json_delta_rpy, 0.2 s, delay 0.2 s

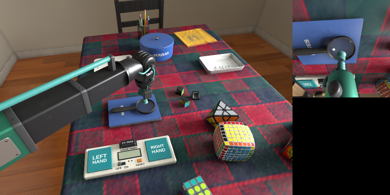R 481 -591 795, 0 0 -100, 19 -98 0, 40. Camera -63 -513 1336, 72 -11 -68, -18 -98 -3

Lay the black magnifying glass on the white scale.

{"arm": {"position": {"x": -0.3, "y": 0.0, "z": -4.8}, "grip": 0.00}}
